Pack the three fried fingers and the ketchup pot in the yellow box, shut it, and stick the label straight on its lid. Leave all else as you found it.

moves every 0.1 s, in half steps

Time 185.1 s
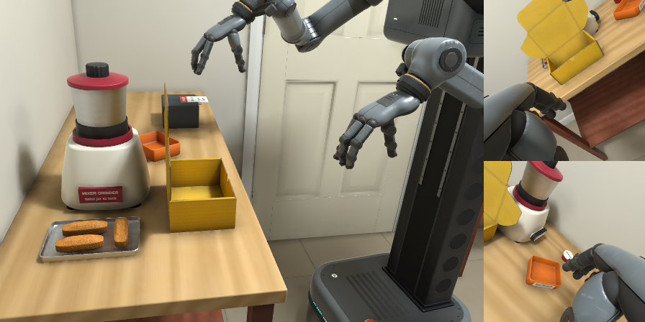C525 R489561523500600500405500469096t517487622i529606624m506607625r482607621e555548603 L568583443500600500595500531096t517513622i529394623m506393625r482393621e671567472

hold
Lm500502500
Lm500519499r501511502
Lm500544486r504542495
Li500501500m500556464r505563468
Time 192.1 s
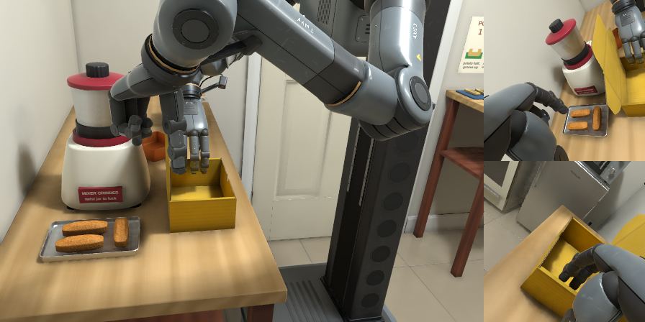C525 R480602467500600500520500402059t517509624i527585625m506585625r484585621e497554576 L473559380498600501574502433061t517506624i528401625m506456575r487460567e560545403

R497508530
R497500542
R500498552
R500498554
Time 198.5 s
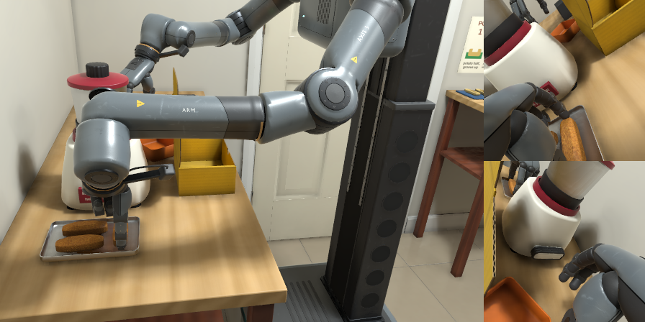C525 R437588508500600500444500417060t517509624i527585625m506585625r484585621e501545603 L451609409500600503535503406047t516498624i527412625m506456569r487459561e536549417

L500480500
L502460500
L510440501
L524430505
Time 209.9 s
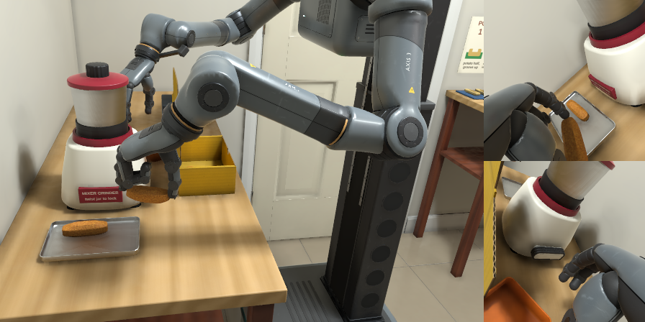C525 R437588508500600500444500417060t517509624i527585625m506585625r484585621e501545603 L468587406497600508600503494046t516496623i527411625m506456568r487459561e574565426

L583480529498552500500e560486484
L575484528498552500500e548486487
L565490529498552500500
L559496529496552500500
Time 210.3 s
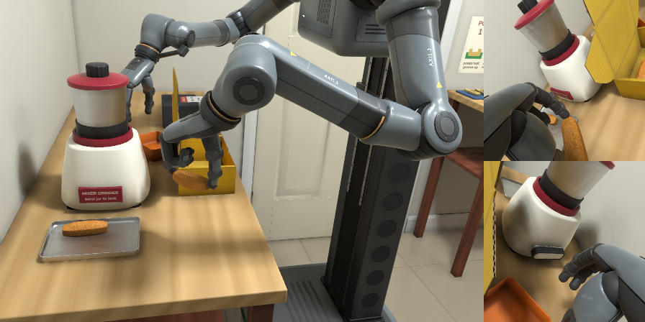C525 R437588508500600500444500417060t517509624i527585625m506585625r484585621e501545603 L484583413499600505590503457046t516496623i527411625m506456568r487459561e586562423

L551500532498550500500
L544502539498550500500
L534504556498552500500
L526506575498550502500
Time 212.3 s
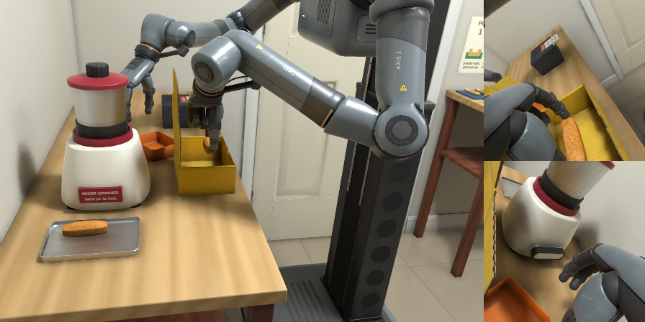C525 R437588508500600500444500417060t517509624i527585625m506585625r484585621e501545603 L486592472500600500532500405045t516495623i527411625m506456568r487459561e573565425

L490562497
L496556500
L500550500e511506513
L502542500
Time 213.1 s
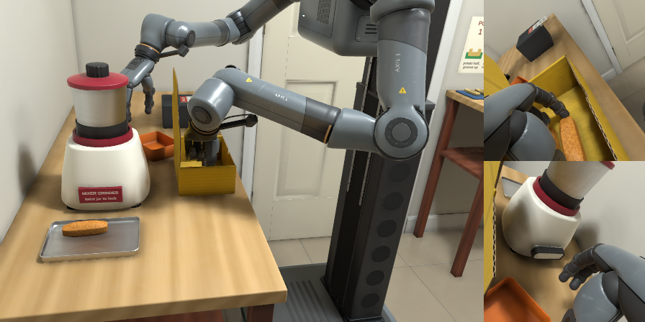C525 R437588508500600500444500417060t517509624i527585625m506585625r484585621e501545603 L484610472500600500532500405046t516496623i527410625m506456568r487459561e575566428

L500502498500500500500
L500502498
hold
Lt501498501i500503500m500500502r500500501
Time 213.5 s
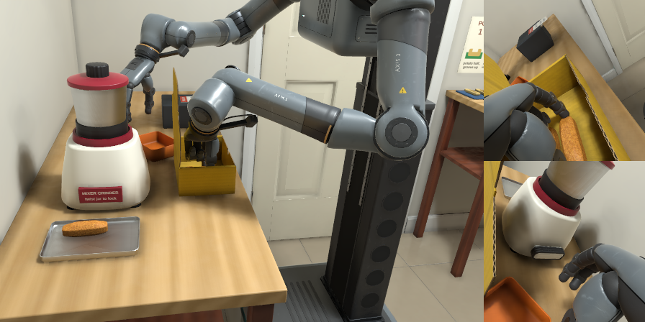C525 R437588508500600500444500417060t517509624i527585625m506585625r484585621e501545603 L484610472500600500532500405046t516496623i527410625m506456568r487459561e575566428

Lt500503501i500498500m500500505r500501504
Lt501506500i501495500m500500506r500501505
Lt501506500i501495500m500500505r500501505
Li500496500
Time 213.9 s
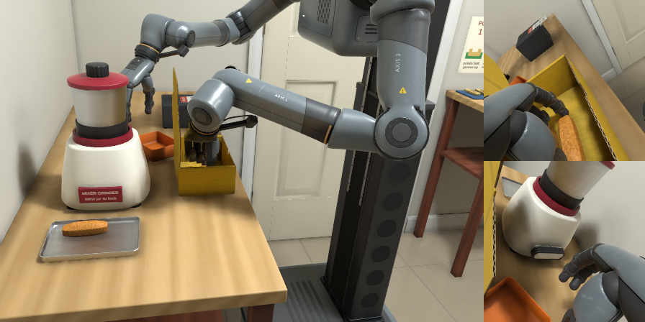C525 R437588508500600500444500417060t517509624i527585625m506585625r484585621e501545603 L484610471500600500532500405053t517501624i528406625m506456574r487460566e575566428

L500496500
L500478502
L500454502i500501500
L500436502
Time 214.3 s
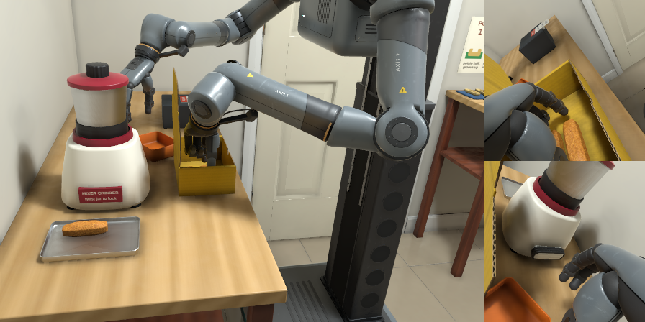C525 R437588508500600500444500417060t517509624i527585625m506585625r484585621e501545603 L484605472500600500532500405057t517503624i528404625m506456575r487460567e574565427

L502430498
L510436485502496498500
L522450466504492496500e523496492
L537462436509484495500e551492494
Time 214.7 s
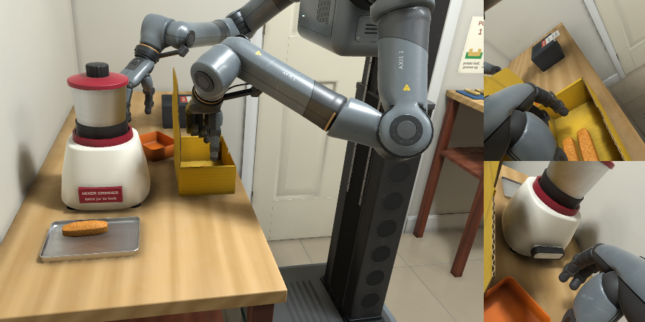C525 R437588508500600500444500417060t517509624i527585625m506585625r484585621e501545603 L486593470500600501534501406056t517503624i528405625m506456575r487460567e575564424

L548472411511476493500e573486494
L548478391513466493500e579482497
L539484384513460493500e570486504
L523492386513456493500e547490509
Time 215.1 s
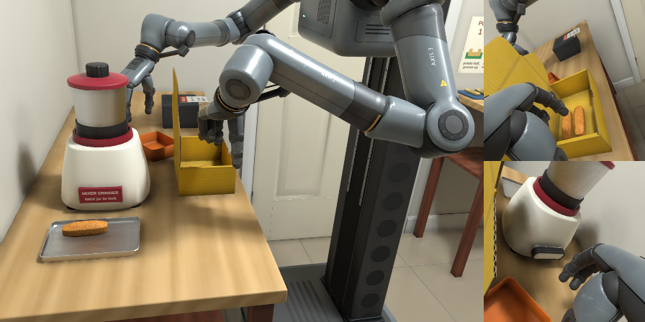C525 R437588508500600500444500417060t517509624i527585625m506585625r484585621e501545603 L496587446503599511557508418056t517503624i528405625m506456575r487460567e591561424

L506500392511454493500e525496511
L489508400509452493500
L474514409507450493500
L458518423507450495500
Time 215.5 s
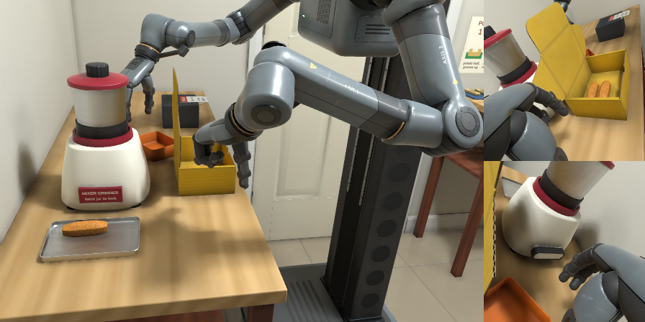C525 R437588508500600500444500417060t517509624i527585625m506585625r484585621e501545603 L495588425502598520582510444056t517503624i528405625m506456575r487460567e594561426

L445518432505450494500
L430514444503452494500
L416510457502450496500
L401506467502450496500e426518510
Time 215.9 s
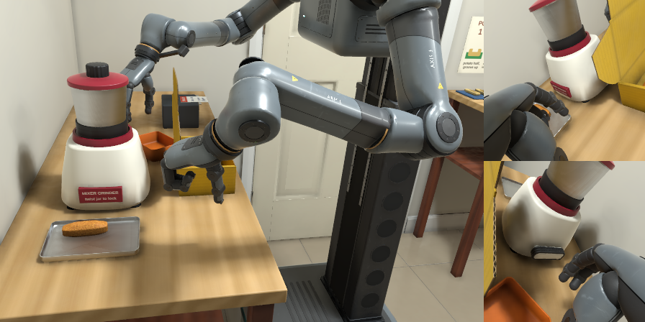C525 R437588508500600500444500417060t517509624i527585625m506585625r484585621e501545603 L481591412498597525597508478056t517503624i528405625m506456575r487460567e585564426

L392502478503450494500
L380498489503450494500
L376494496501454494500
L375490504501456494500
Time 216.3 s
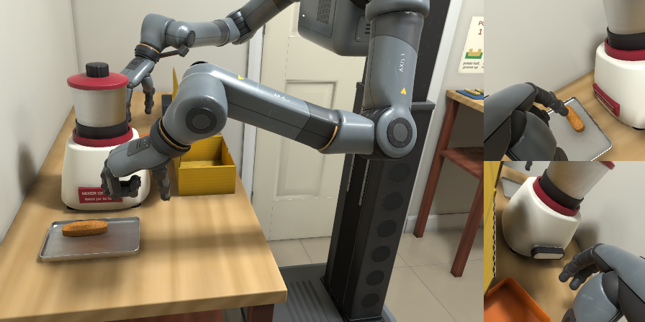C525 R437588508500600500444500417060t517509624i527585625m506585625r484585621e501545603 L456591408494596527599502514056t517503624i528405625m506456575r487460567e564566428

L386490508500462496500
L412492511500472498500
L441492510498482498500
L471494505498492500500
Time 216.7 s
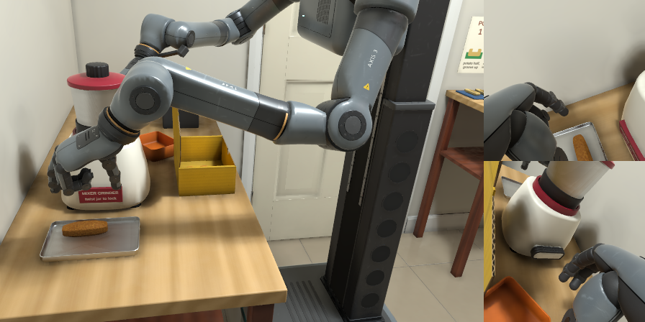C525 R437588508500600500444500417060t517509624i527585625m506585625r484585621e501545603 L437590409491596527593499536056t517503624i528405625m506456575r487460567e548563431

hold
hold
hold
L496522500500498500500t500503500i501496500
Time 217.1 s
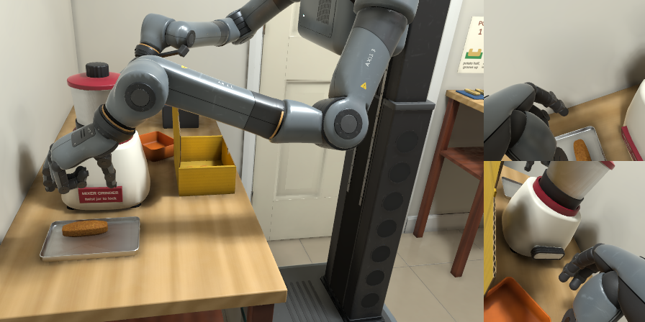C525 R437588508500600500444500417060t517509624i527585625m506585625r484585621e501545603 L436589409490596526593499536056t517503624i528405625m506456575r487460567e547563431

L492548497500496500500
L489570495500496500500
L489578495498496500500
L492572497
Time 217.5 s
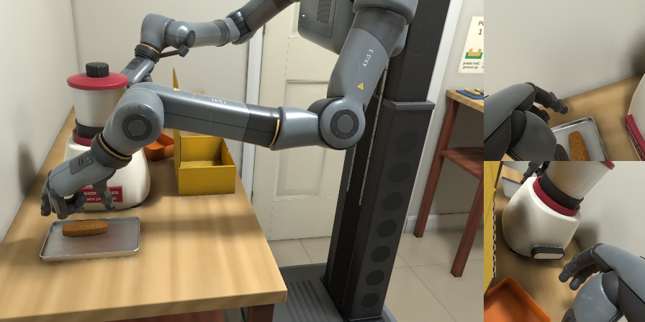C525 R437588508500600500444500417060t517509624i527585625m506585625r484585621e501545603 L434603408490596526592499539062t517506624i528401625m506456575r487460567e546564433

L496558498500498502500
L498544498
L500532500
L502524500i500501500
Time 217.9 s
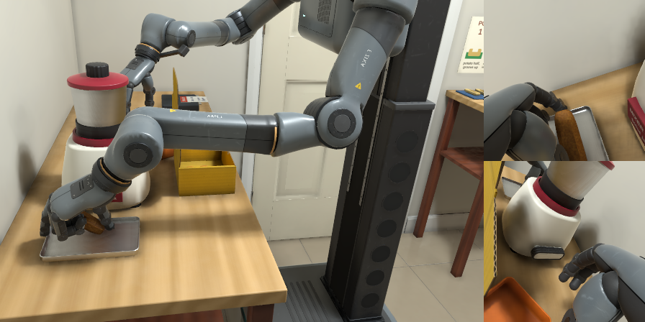C525 R438588508500600500444500417060t517509624i527585625m506585625r484585621e501545603 L433612408488596526592501540064t517507624i529398624m506456575r487460567e545564434

hold
Lt499496501i499505501
Lt499491502i499509502m500500498r500500498
Lt499488503i499511503m500500497r500500497
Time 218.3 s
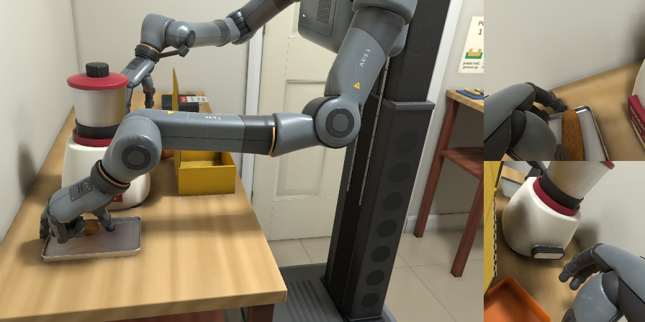C525 R437588508500600500444500417060t517509624i527585625m506585625r484585621e501545603 L433612408490596526592499540065t518509623i529399625m506456574r487460567e544564434

L506508501t499490502i499509502
L504502500t499491502i499508502m500500497r500500497
L504500500t499494501m500500497r500500497
Lt500496501i500505501m500500497r500500497
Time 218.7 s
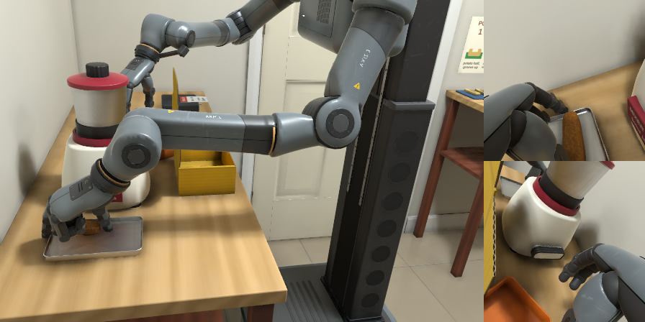C525 R437588508500600500444500417060t517509624i527585625m506585625r484585621e501545603 L433612408490596526592499540059t517504624i528402626m506456570r487460563e545564434

Lm500500497r500500497
L504502500m500500497r500499498
hold
Lt500498500
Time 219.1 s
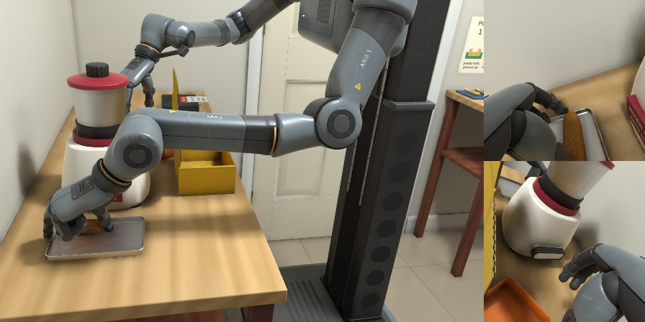C525 R437588508500600500444500417060t517509624i527585625m506585625r484585621e501545603 L433612408490596526592499540058t517504625i528403626m506456567r487459560e545564434

Lr500499500
Lm500500501
hold
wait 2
L500500500t499500500i500501500m500500502r500501502
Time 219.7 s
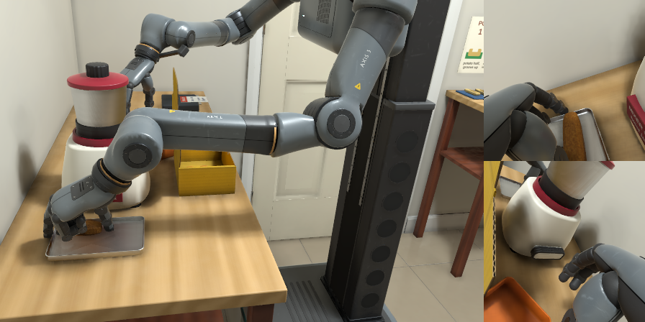C525 R437588508500600500444500417060t517509624i527585625m506585625r484585621e501545603 L433612408490596526592499540059t517505624i528403626m506456567r487458560e545564434

L500494500t500504499i501496499m500500505r500501505
L500488500t500506499i501494499m500500506r500500506
L500478500t500506499i501494499m500500505r500501505
L500472500500502500500
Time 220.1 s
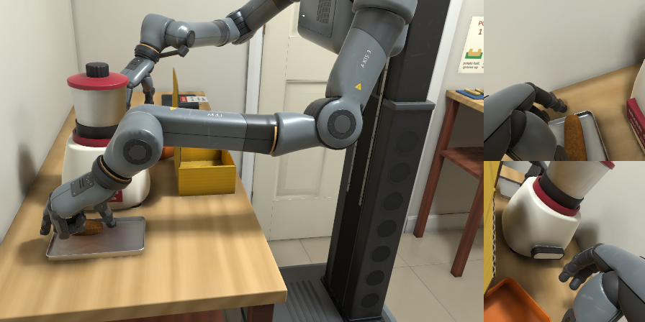C525 R437588508500600500444500417060t517509624i527585625m506585625r484585621e501545603 L433610408490596526592499540066t517509623i529398625m506456573r487459565e545564434

L498472504500518500500
L495476508500530500500
L497488508500522500500
hold
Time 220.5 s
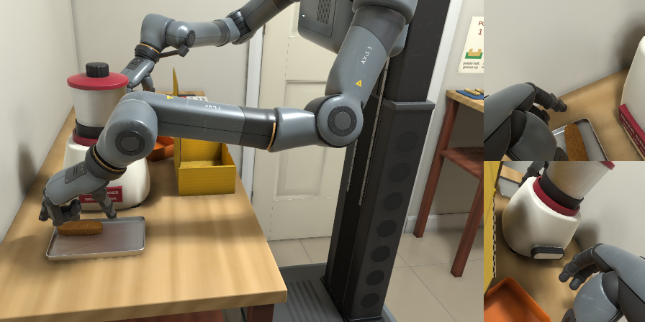C525 R437588508500600500444500417060t517509624i527585625m506585625r484585621e501545603 L433605409493596527597499526068t517511622i529397624m506456574r487460567e544562430

L500498502500502500500
L500498500
L500502500t500493501i500502500
L502512498t500487501i499508500
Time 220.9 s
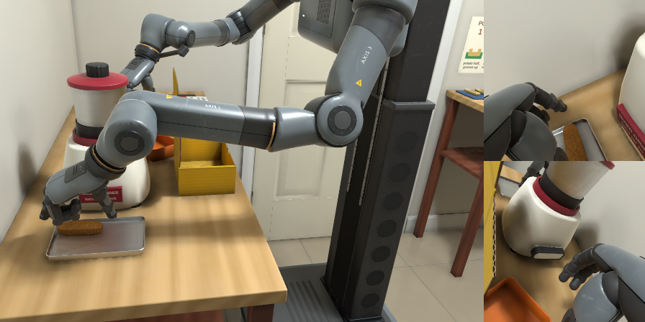C525 R437588508500600500444500417060t517509624i527585625m506585625r484585621e501545603 L433605410494596527597499525066t517510623i529398625m506456574r487460567e544562430

L502520498500502500500t500485501i499511500
L502520498t500487500i499509499
L500512500t500494500i499509499
Lt500493500i500505500
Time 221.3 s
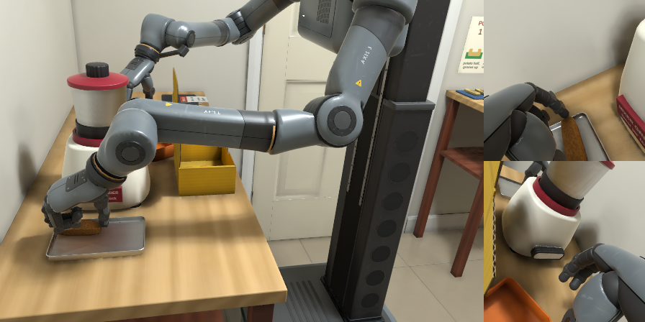C525 R437588508500600500444500417060t517509624i527585625m506585625r484585621e501545603 L433609409494596527597499524046t517495624i528409625m506456574r487460567e544562430

Lt500492500i500505500r500500499
L500504500t500491500i500505501m500500497r500500497
hold
Lm500500497r500500497
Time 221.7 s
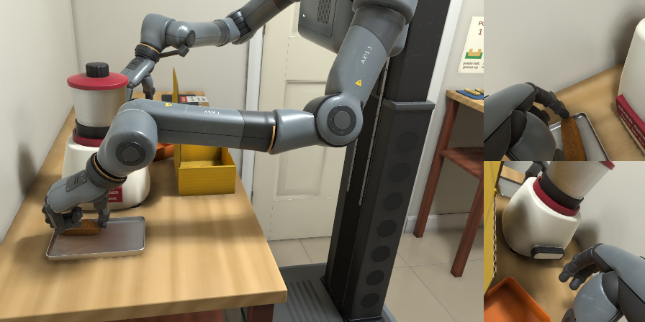C525 R437588508500600500444500417060t517509624i527585625m506585625r484585621e501545603 L433609409494596527597499524042t517492623i527411625m506456572r487460564e544562430

Lm500500497r500500497
Lm500500497
Lr500499498
Lm500500498
hold
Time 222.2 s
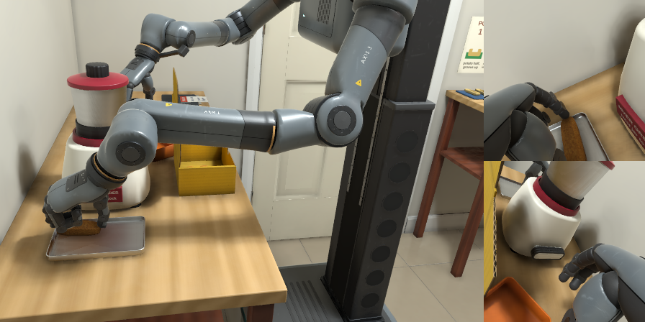C525 R437588508500600500444500417060t517509624i527585625m506585625r484585621e501545603 L433609409494596527597500524042t517492623i527411625m506456568r487459561e544562430

hold
Lt500498500i500503500m500500502r500500501
Lt500504500i500499500m500500505r500501504
Lt500508500i500496500m500500506r500501505
Lt500508500i500496500m500500505r500500505
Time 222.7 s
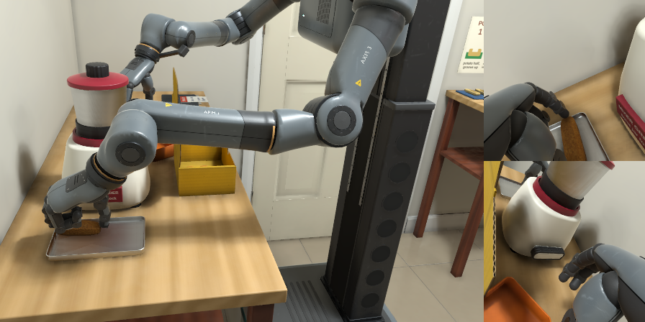C525 R437588508500600500444500417060t517509624i527585625m506585625r484585621e501545603 L433609409494596527597499524049t517497624i528408625m506456573r487460565e544562430

Lt500507500i500497500
Lt500503500i500498500r500500501
L500502500i500499500
Lt500499500
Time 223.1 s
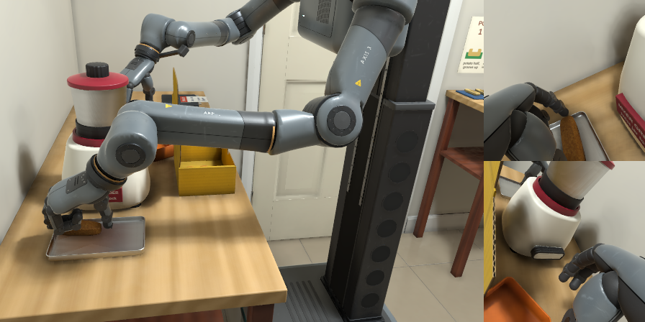C525 R437588508500600500444500417060t517509624i527585625m506585625r484585621e501545603 L433610409494596527597499524054t516502623i528406625m506456575r487460567e544562430

L500502500i500501500
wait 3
Lt500494500i499504500
Lt500489500i499510500
Lt500489500i499511500
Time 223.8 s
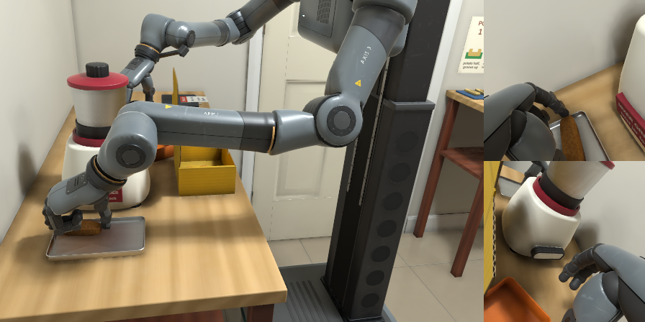C525 R437588508500600500444500417060t517509624i527585625m506585625r484585621e501545603 L433610409494596527597499524048t516497624i528409625m506456575r487460567e544562430

Lt501496500i500503500m500500499
Lt501494500i500505500m500500497r500500497
hold
Lm500500497r500500497
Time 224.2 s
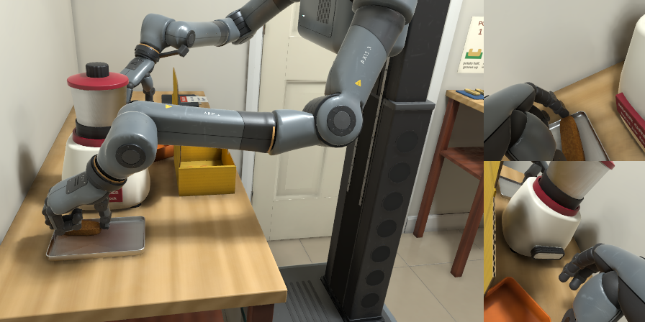C525 R437588508500600500444500417060t517509624i527585625m506585625r484585621e501545603 L433610409494596527597499524047t517496623i528410625m506456573r487460565e544562430

Lm500500497r500500497
Lm500500497
Lr500499498
Lm500500498
Lr500499499
hold
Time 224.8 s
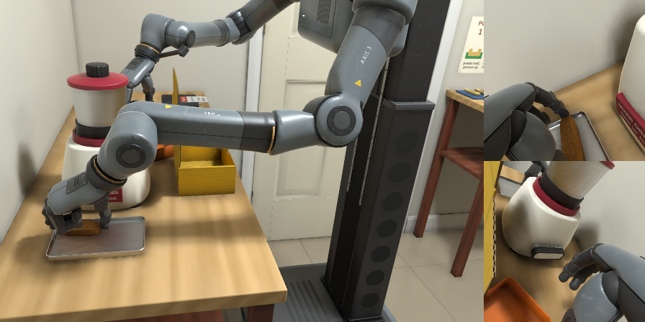C525 R437588508500600500444500417060t517509624i527585625m506585625r484585621e501545603 L433610409494596527597499524047t517496623i528410625m506456568r487459561e544562430

L500488500
L500466500
L510448501500504500500
L526438503500510500500
